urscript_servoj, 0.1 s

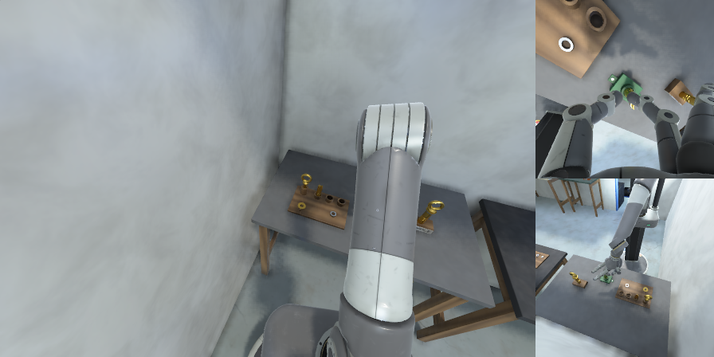R joints -4 41 -24 102 0 35 38, 619 -200 150, 10 -22 -97, 37 -90 24, 6, tips 0 -16 176, 30 122 160, 0 14 178, -30 123 158. Torso joints 837. Base. Camera 19 168 906, 68 9 -73, 13 -99 0
servoj([-0.0659, 0.7196, -0.4160, 1.7872, -0.0027, 0.6188, 0.6553])
rq_move(245)
set_thumb([0.000, -0.016, 0.176])
set_index([0.030, 0.122, 0.160])
set_middle([0.000, 0.014, 0.178])
set_ring([-0.030, 0.123, 0.158])
set_torso([0.837])
set_base([0.000, 0.000, 0.0000])

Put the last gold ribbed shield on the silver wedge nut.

servoj([-0.0370, 0.7301, -0.3189, 1.7278, -0.0308, 0.6638, 0.5124])
set_thumb([0.000, -0.016, 0.175])
set_index([0.030, 0.125, 0.157])
set_middle([0.000, 0.013, 0.179])
set_ring([-0.030, 0.124, 0.157])
set_base([0.000, 0.000, -0.0001])
